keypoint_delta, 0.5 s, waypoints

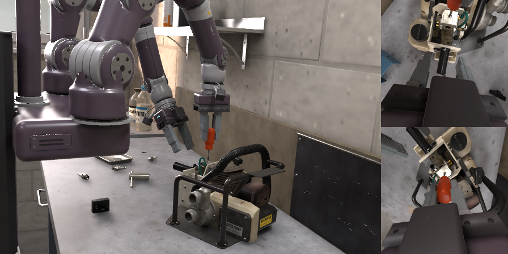R 70 268 1213, 0 100 0, 93 -1 37, 25. L -5 321 1278, 43 82 -38, -66 0 -75, 50. Base. Camera 1394, 1 20 98, 100 -5 0

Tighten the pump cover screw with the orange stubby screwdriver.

R501503499525500531471500471 L500500500 B500500500
